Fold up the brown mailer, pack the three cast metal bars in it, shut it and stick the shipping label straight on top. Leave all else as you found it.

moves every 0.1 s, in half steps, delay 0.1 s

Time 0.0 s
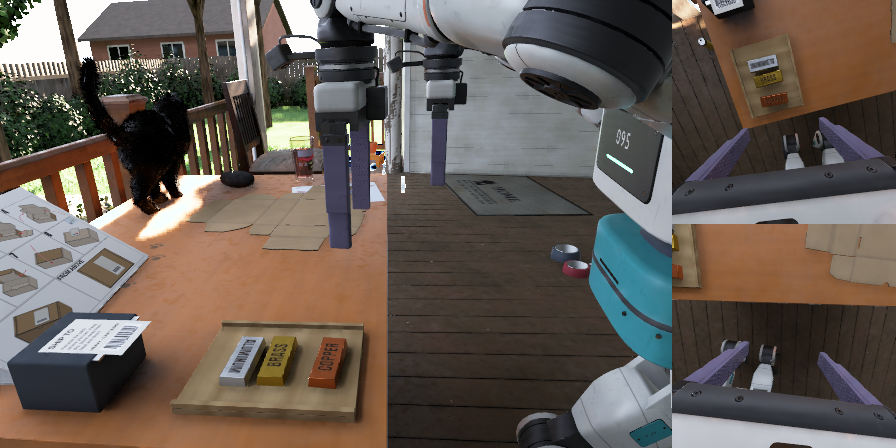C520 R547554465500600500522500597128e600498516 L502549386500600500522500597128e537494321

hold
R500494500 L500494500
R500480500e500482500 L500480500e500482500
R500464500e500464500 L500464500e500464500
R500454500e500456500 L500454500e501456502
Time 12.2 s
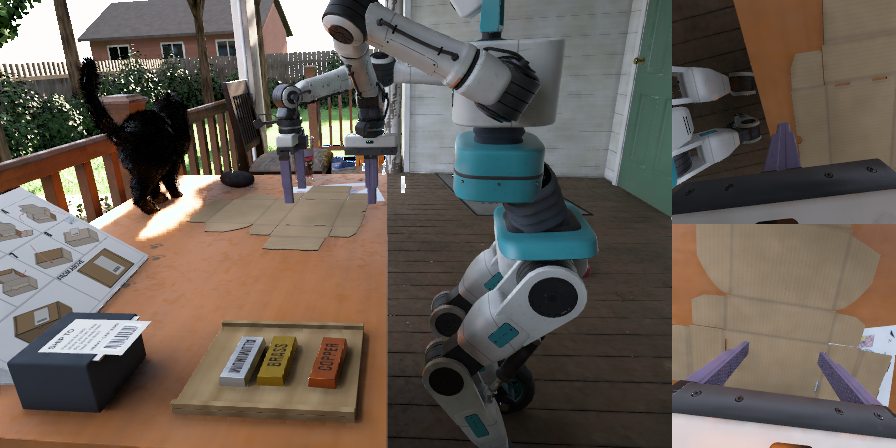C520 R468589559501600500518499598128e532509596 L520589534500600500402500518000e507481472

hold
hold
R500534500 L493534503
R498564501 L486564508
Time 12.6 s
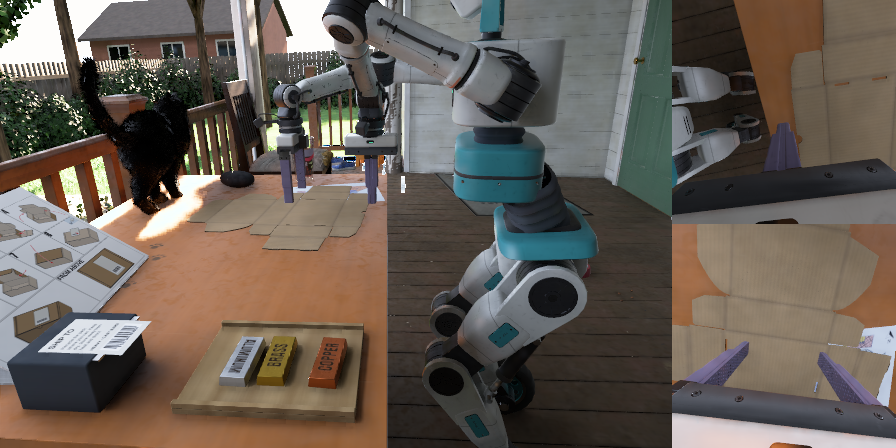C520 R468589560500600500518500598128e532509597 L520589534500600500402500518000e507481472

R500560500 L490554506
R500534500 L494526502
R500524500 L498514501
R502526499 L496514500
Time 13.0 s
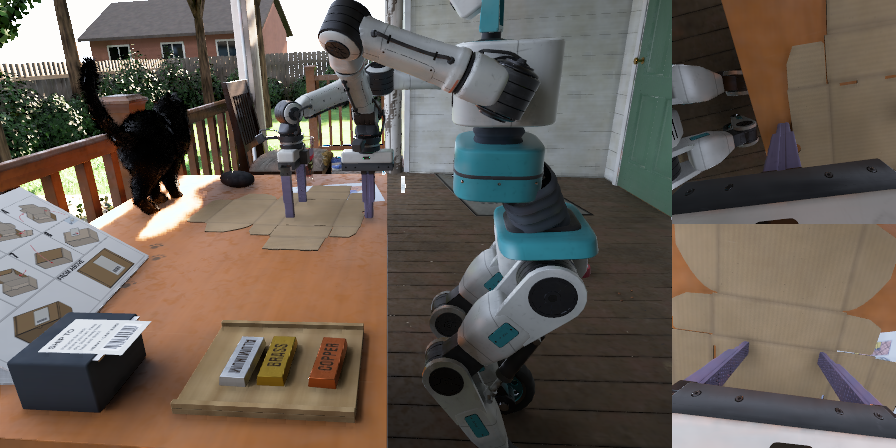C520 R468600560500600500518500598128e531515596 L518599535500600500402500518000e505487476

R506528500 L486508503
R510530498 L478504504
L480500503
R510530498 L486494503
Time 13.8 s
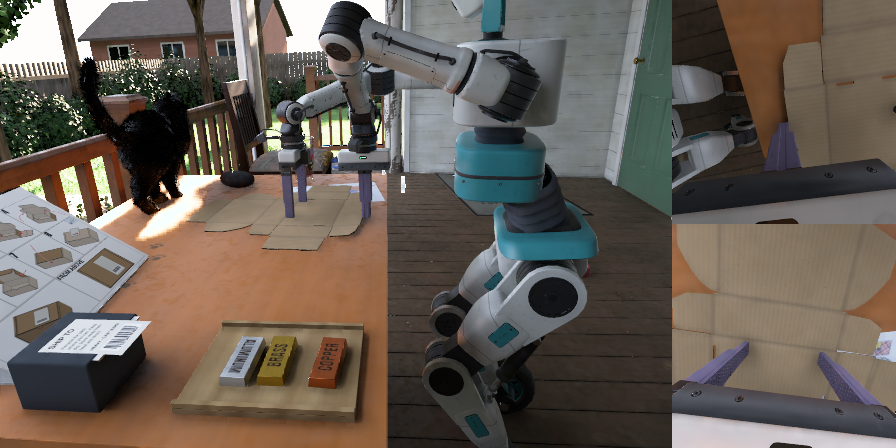C520 R468600560499600500519500598128e531515596 L516598535501600500402502518000e505488474

L479468506502500510500
L482474505502500510500e513470501
L501488502501500504500
L522502496501500497500
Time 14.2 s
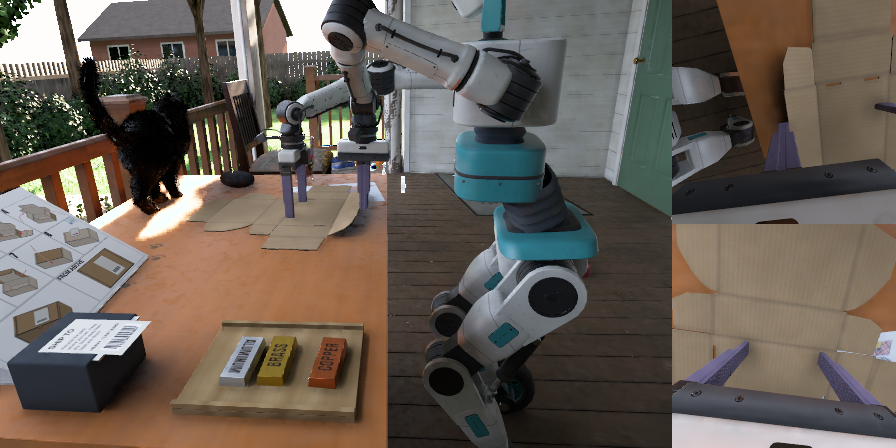C520 R468600560499600500519500598128e531515596 L514592535497600500402497519000e506483473

L528522494498500494500
L516536498498500494500
L506528500
hold
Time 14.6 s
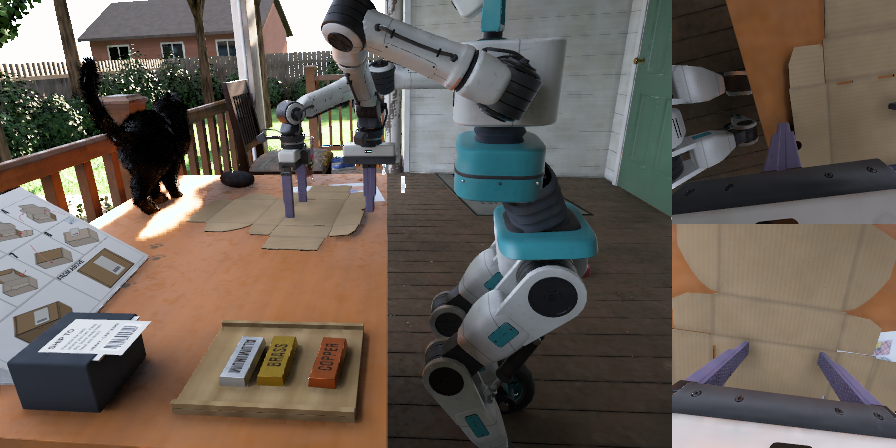C520 R468600560499600500519500598128e531515596 L519596534500600500402500519000e506485475

hold
hold
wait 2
L496502501
hold
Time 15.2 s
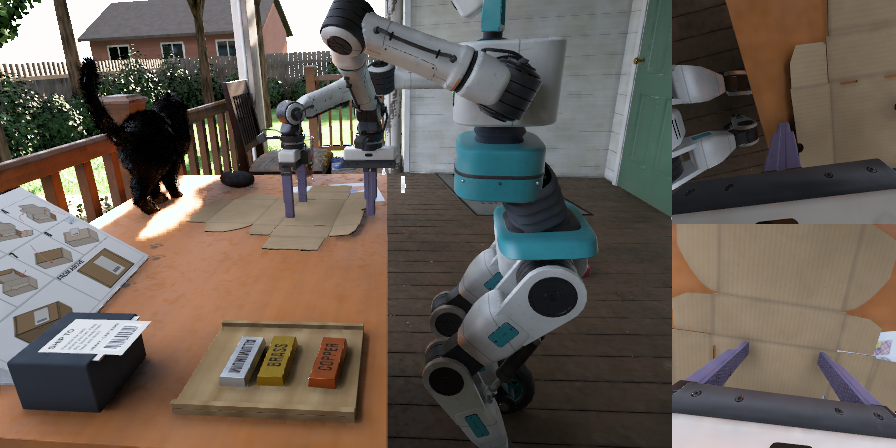C520 R468600560499600500519500598128e532515596 L519597534500600500402500519000e506486475

hold
hold
hold
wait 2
L491512504
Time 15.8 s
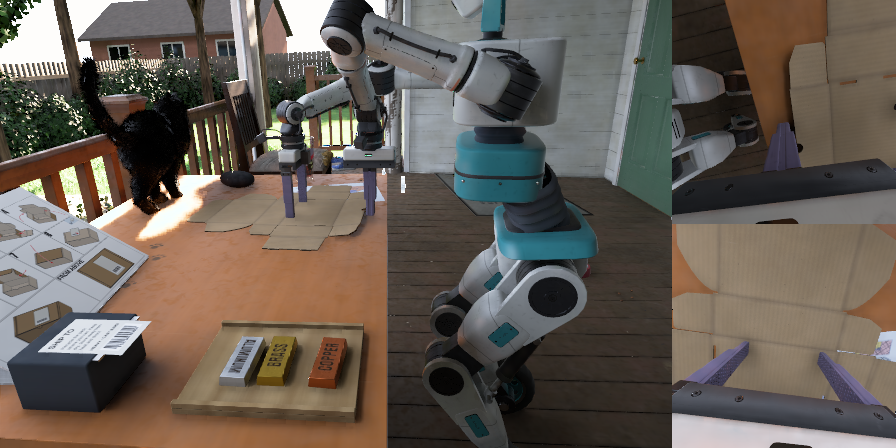C520 R468600560499600500519500598128e532515596 L519597534500600500402500519000e506486475

R510532498 L485522506
R508534499 L481516505
R508536499 L478504504
L480488503
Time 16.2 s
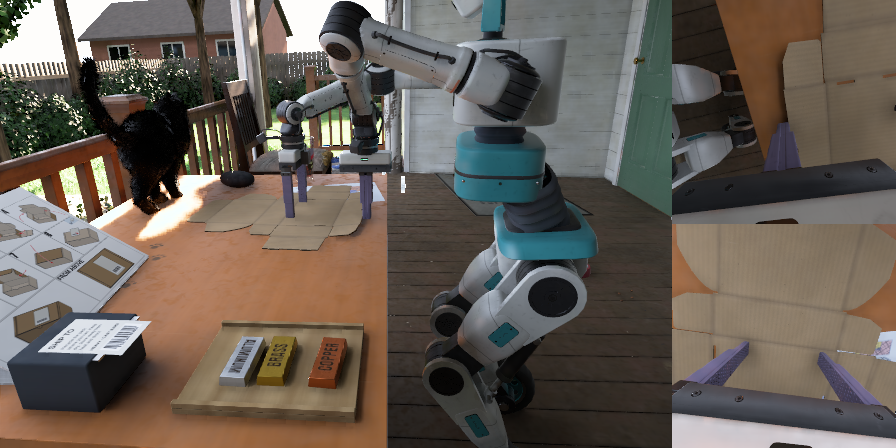C520 R468600560499600500519500598128e531515596 L516600535500600500402500519000e505488476

L478474504501498502500
L474466506502500512500
L469466503504500522500
L464466501506500528500e527448503
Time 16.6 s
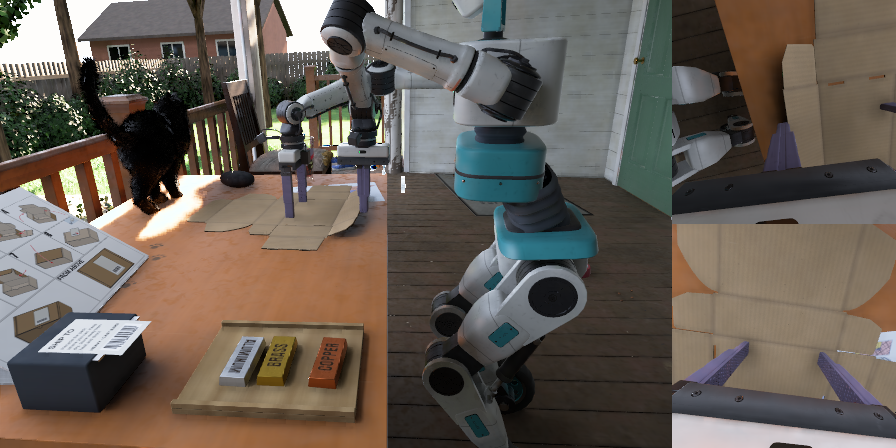C520 R468600560499600500519500598128e532515596 L514595536496600501402496519000e505486474

L460470496506502528500e528450500
L454480488504520522500e517466483
R511536500 L449490479502540516500
L445494480501550515500
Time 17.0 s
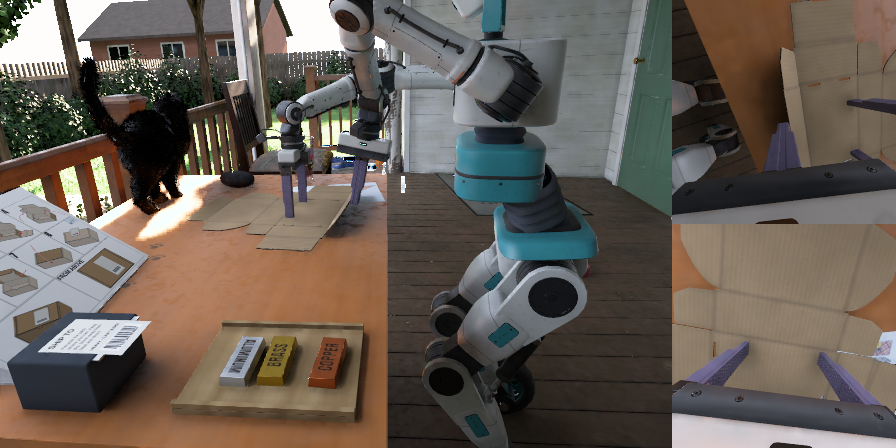C520 R468600559499600500520500598127e531515596 L507589534480598507407479529000e510477473

L443500481501550515500e489512442
R507536502 L445502485501550515500e480532431
R503536501 L444504489501552515500e478548425
L443508492501552515500e480556426
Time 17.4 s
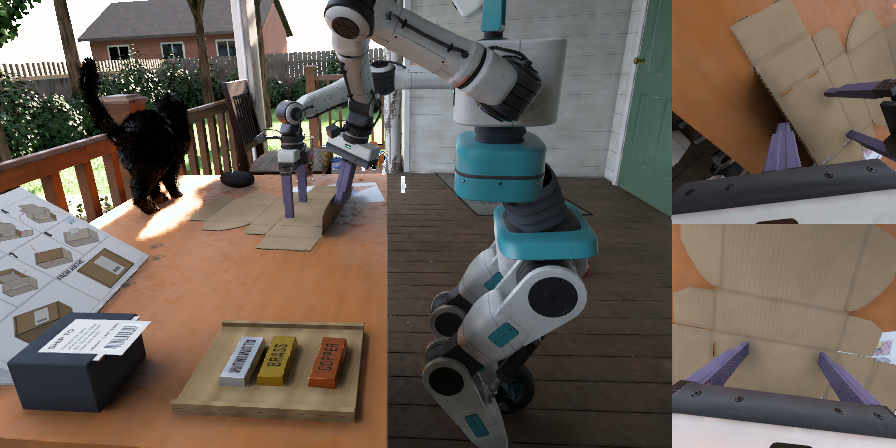C520 R468600559499600500520500598127e531515596 L497588531475595518427469562000e508480460

L441514493501550515500e487550439
L445520496501550515500e491552448
L451522500501546515500e494544457
L466516500502528510500
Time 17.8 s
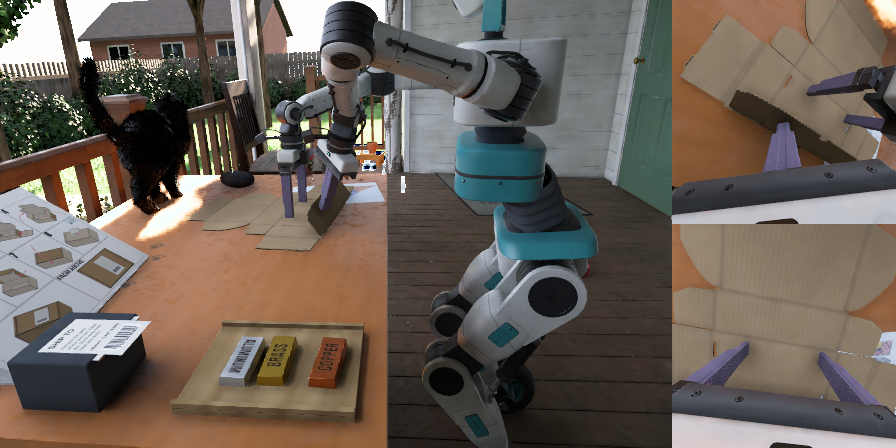C520 R468600559499600500520500598127e531516595 L487591530475592530460462583000e505491446

hold
hold
hold
hold
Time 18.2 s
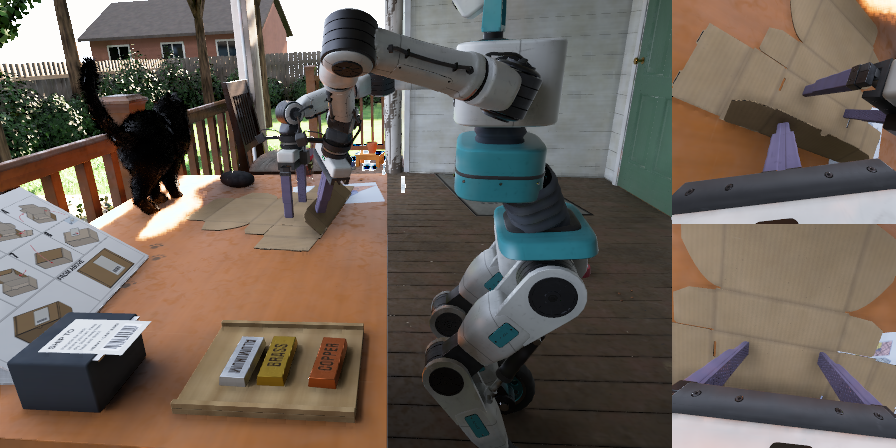C520 R467600559499600500520500598128e531516595 L486592530475591532468461586000e504494443

hold
L511484485489512504500
L534470466480524510540
L545482449478526510540
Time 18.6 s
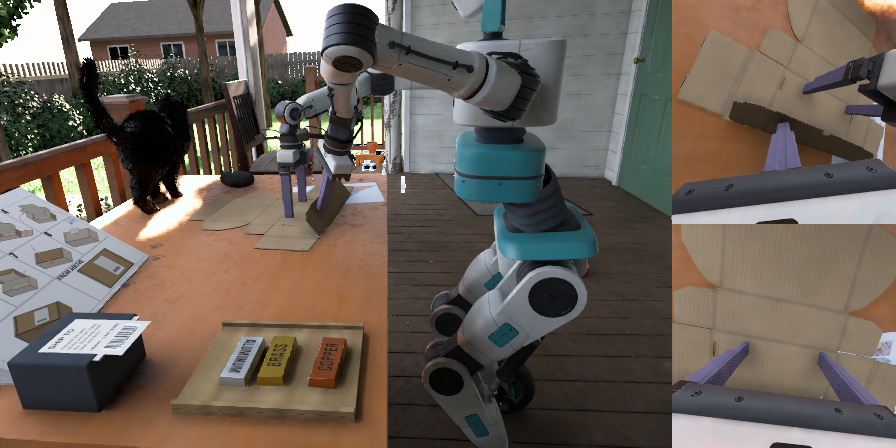C520 R467600560499600500520500598128e531516595 L488589528475592529475465590000e505492443

L540502437478528509540e510498466
L527516430477528507540e507520457
L511524427477528507540e507532450
L494528427478528509540e509542445
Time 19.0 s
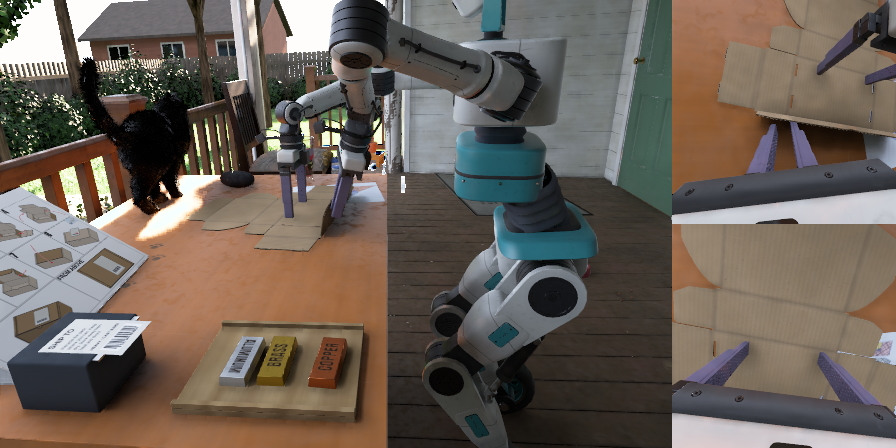C520 R467600560499600500520500598127e531516595 L496590514474595519497479598036e508491436

L483532427478528509540e511546446
L478534427477528507540e515548445
R504536500499496498500 L476532432479526506526e518544452
L462520463486516503500e508524477
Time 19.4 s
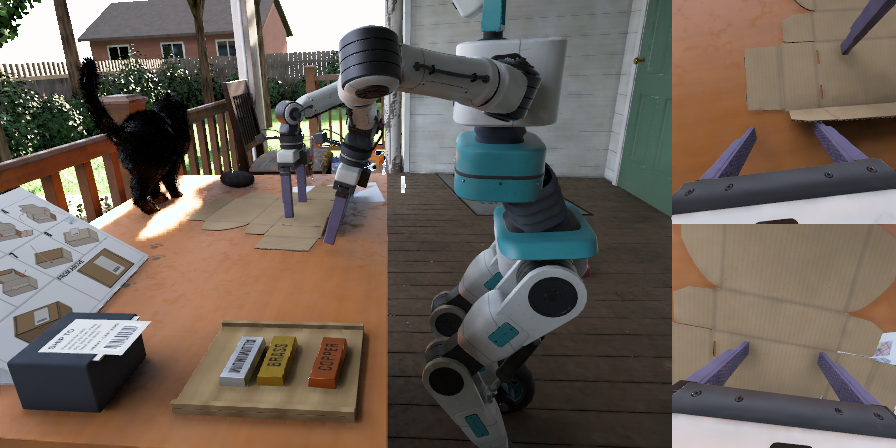C520 R467600560499600500520500598127e531516595 L493596497471595510519496598110e511501423

L449508496e496504506
L447502514498500494500
L450502519499498492500
L455502528497498493500
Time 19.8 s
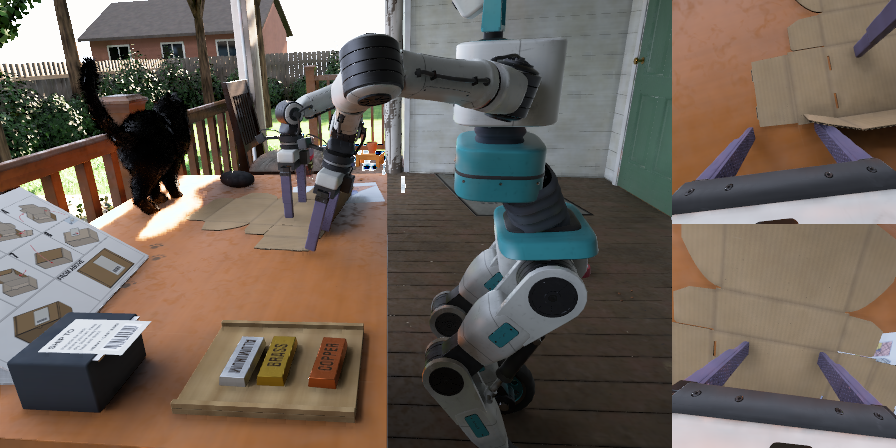C520 R467600559499600500520500598127e531516595 L484597496473596507525500597110e511504422

L461502538497498493500
L474502549499500492500
L486502553499500492500
L499502548497498493500
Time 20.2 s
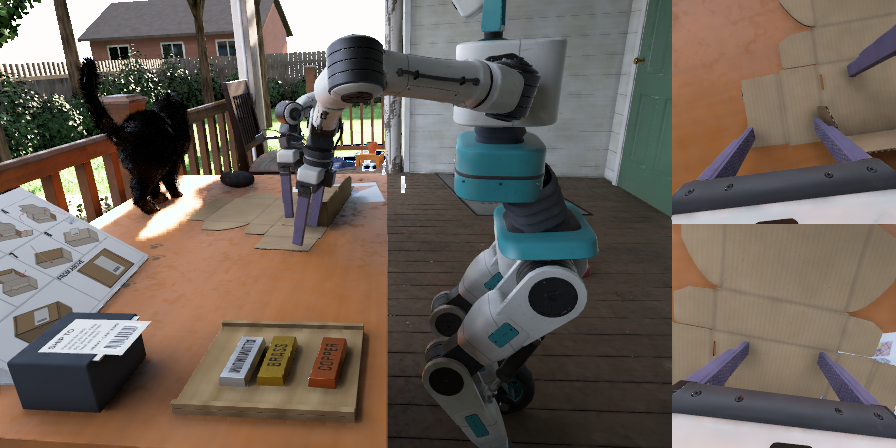C520 R467600559499600500520500598127e531516595 L477597505479598505524500597109e506503432

L505502541497500493500
L511502534499500492500
L515504528500500494500
L514504520499500496500
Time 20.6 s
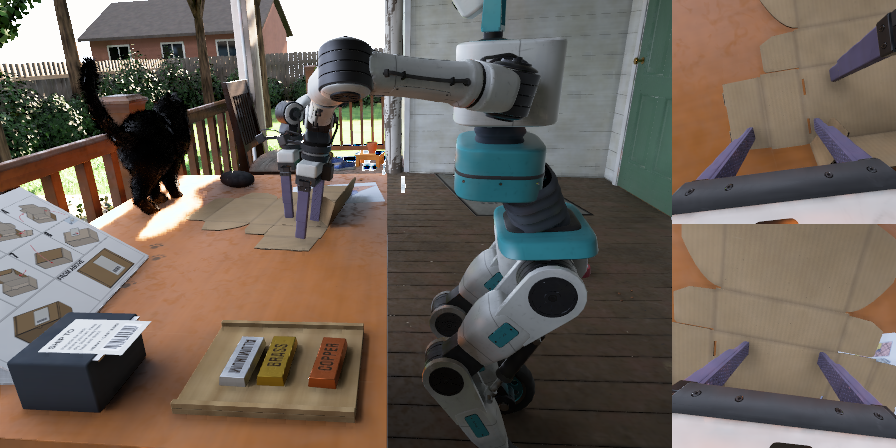C520 R467600560499600500519500598127e531516595 L479597513485599504524500597109e503504441

L512506515499500496500
L505514509
L501522504e497504510
L498528501
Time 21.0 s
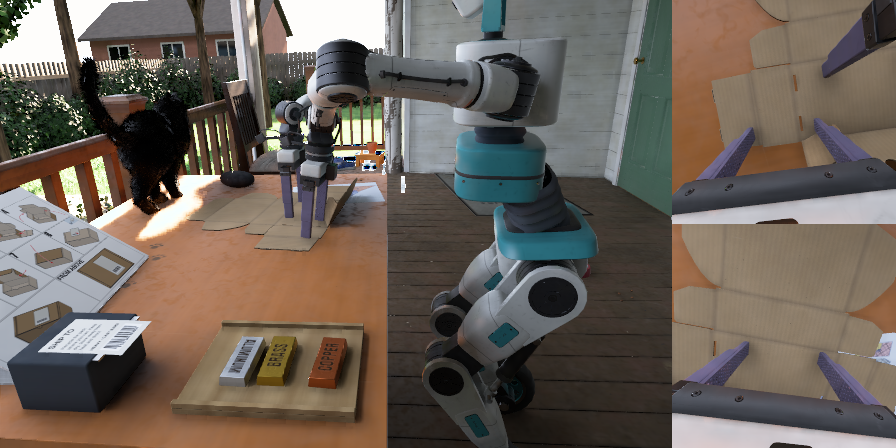C520 R467600560499600500519500598127e531516595 L481599516486599503524500597110e502504445

L497528499
hold
hold
L497528499499500498500
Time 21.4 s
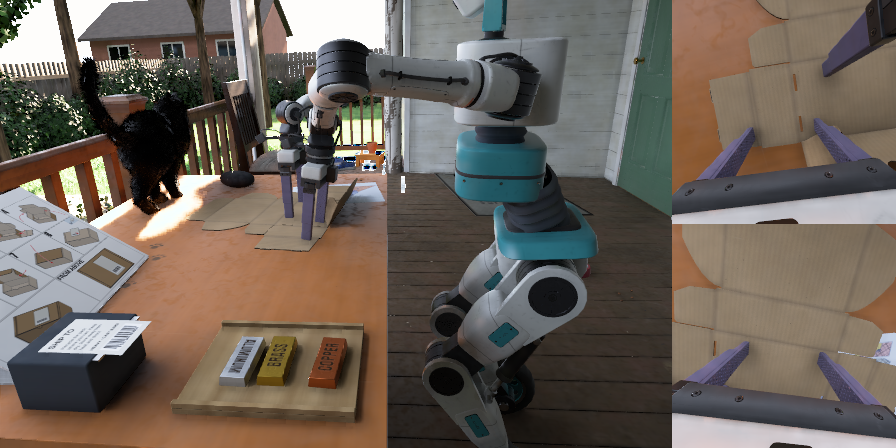C520 R467600559499600500519500598127e531516595 L481600516486599504524500597109e501504445

hold
hold
R515502527
R529474553499498498483
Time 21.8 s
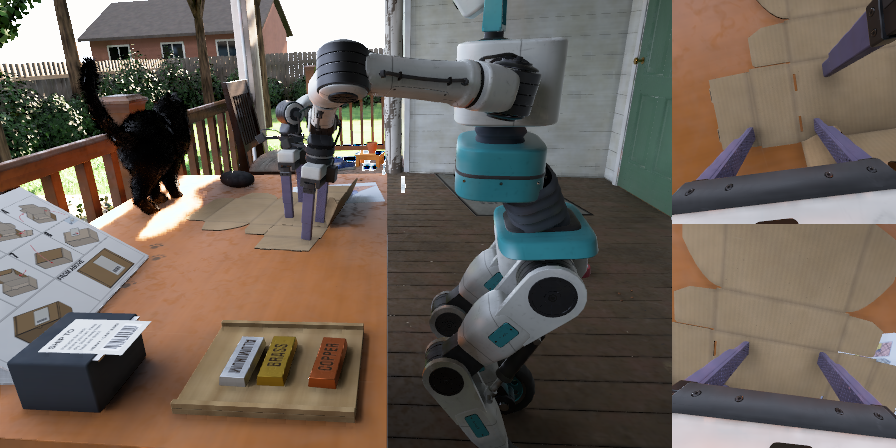C520 R468600560499600500519500598127e531516595 L481600516487599503524500597109e501505445

R541466572500500504500 L497528497
R556476573500500506500e548452602
R565492574501500508500
R567500573502502510500
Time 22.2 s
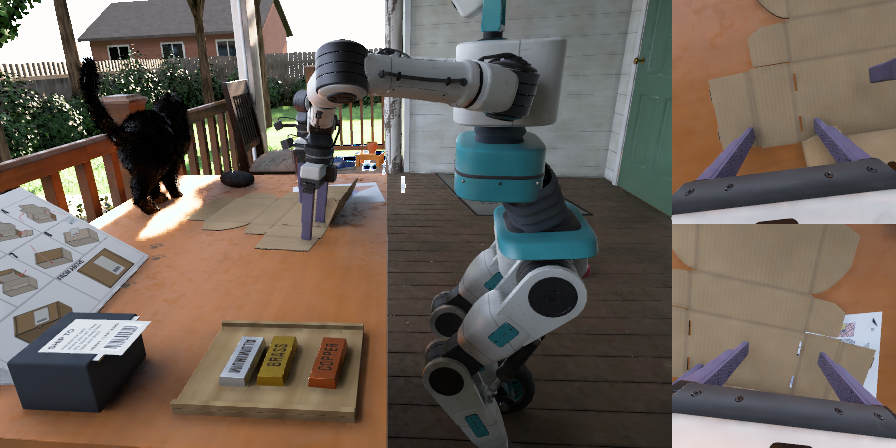C520 R479594575495600501519500598128e538507614 L481600516487599503524500597109e501504445

R567502575504504509500
R567502575503502507500
R569504572503502507500
R569504572504502509500e585490564
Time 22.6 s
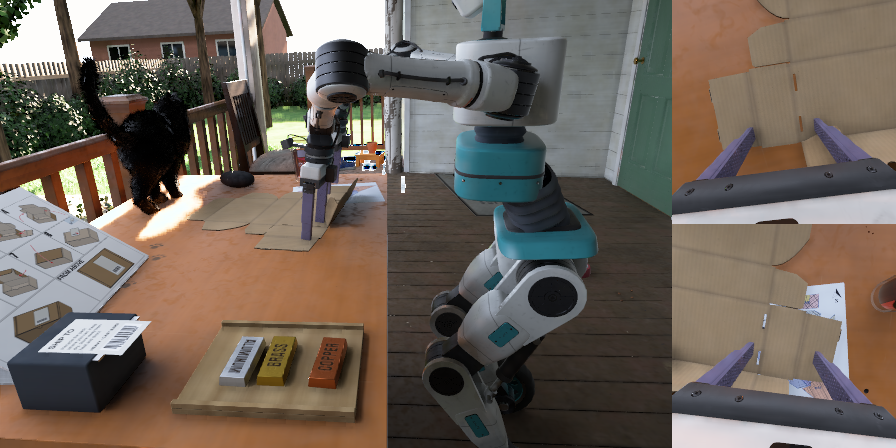C520 R494594592486599503520500598110e554502634 L481600516487599503524500597109e501504445

R567502573502502510500e591492557
R569504568502502510500e598506554
R579510543504502509500e595520547
R580514508504502509500e577534533
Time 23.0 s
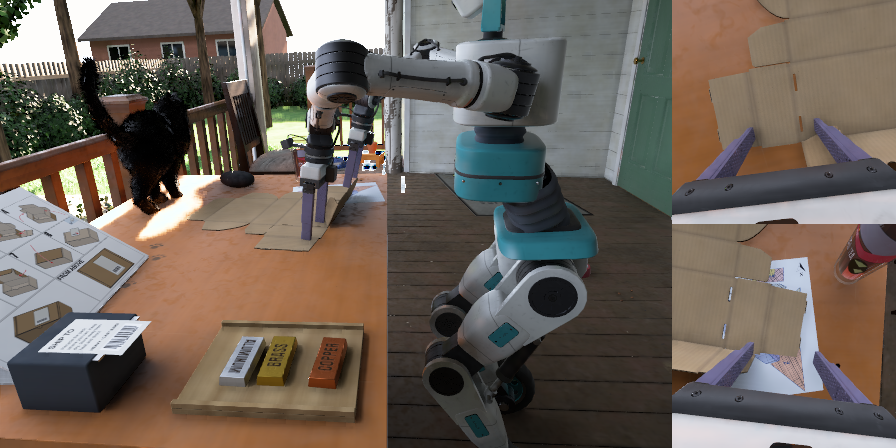C520 R510594607477597505522500598110e575502649 L481600516487599503524500597109e501504445

R547516465504504509500e516526509
R503516437503504507500
R471512458
R454508496499500498500
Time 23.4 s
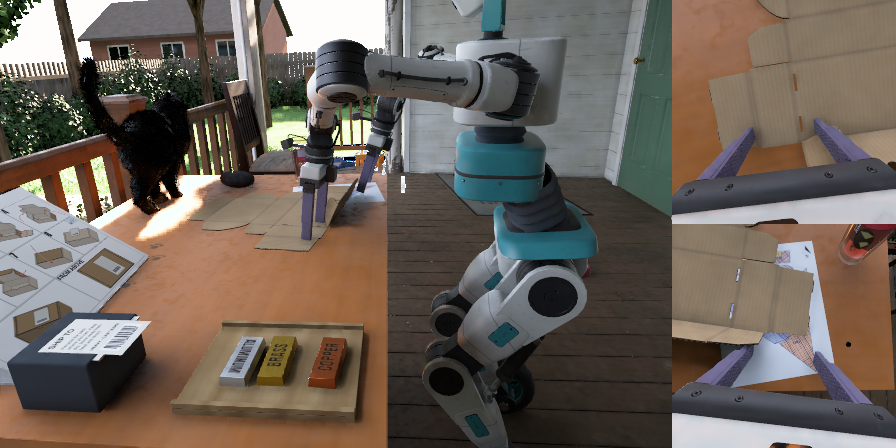C520 R518597599470595508524500597110e580506652 L481600516487599503524500597109e501504445

R447504514498498494500
R448502509497500493500
R447502497497500493500
R447502484497500493500
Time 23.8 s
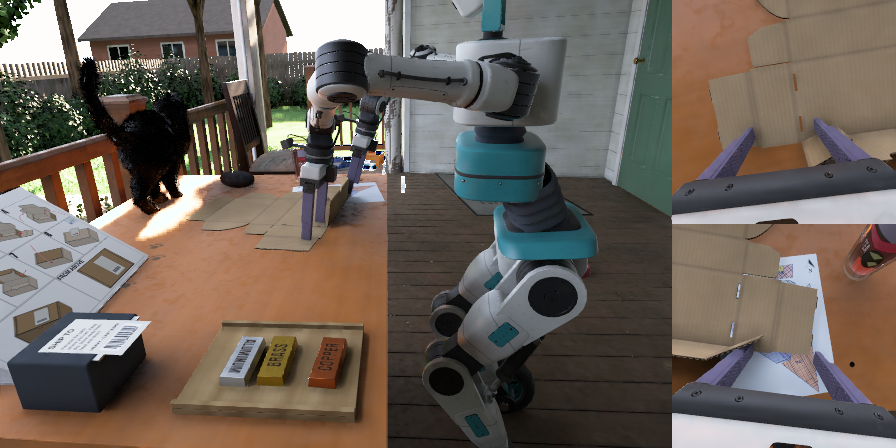C520 R507597600474596506524500597110e573506648 L481600516487599503524500597109e501504445

R454502470498502490500
R463502461499502492500
R476502460497500493500
R484502463497500493500
